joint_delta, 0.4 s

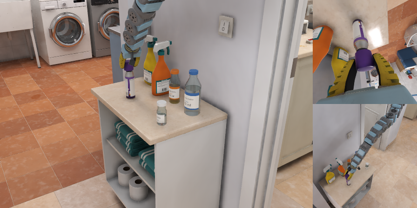R joints -16 27 9 -9 -16 -3 23, 890 -6 172, 59 -11 -80, 17 99 0, 45. Torso joints 477. Base. Camera -467 634 678, 78 -45 -43, -51 -86 -1

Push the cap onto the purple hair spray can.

R529482478519515492501487 B500500500
